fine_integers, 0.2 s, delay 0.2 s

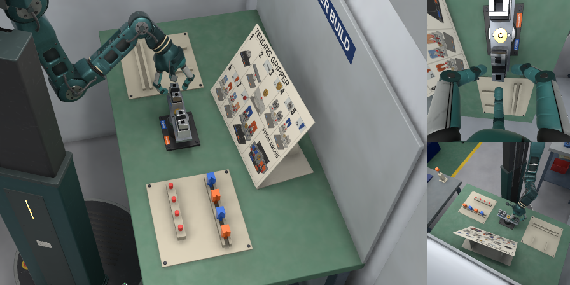R 289 -307 149, 4 -9 -100, 9 99 -8, 52, tips 0 -34 152, 30 17 152, -30 17 152. Base. Camera -945 -680 1548, 59 11 -80, 22 -97 2
28941,-30739,14892,1361,30959,-1345,5224,0,-3428,15217,3021,1744,15236,-2952,1705,15235,0,0,0

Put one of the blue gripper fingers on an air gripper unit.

28021,-29498,17220,1258,27469,-6289,5204,0,-3401,15213,3040,1724,15216,-2920,1639,15173,-6,0,-3
